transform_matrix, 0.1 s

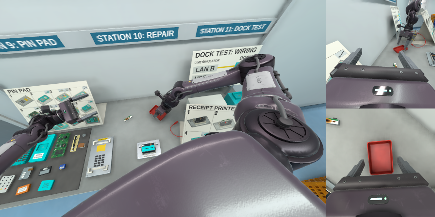R 483 -228 50, 39 15 -91, 36 -93 0, 98. L 621 123 212, 9 -99 -7, -96 -7 -28, 110. Base. Camera 117 -37 689, 48 -29 -83, -51 -86 0
right matrix: 0.845 0.363 0.392 0.483 0.329 -0.932 0.153 -0.228 0.421 0.000 -0.907 0.050; gripper: 0.098
left matrix: -0.278 -0.956 0.091 0.621 -0.093 -0.068 -0.993 0.123 0.956 -0.285 -0.070 0.212; gripper: 0.110
base: 0.000 0.000 0.000

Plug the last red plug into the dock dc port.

right matrix: 0.845 0.363 0.393 0.492 0.330 -0.932 0.153 -0.224 0.421 0.000 -0.907 0.030; gripper: 0.092
left matrix: -0.278 -0.956 0.091 0.622 -0.094 -0.067 -0.993 0.123 0.956 -0.285 -0.072 0.212
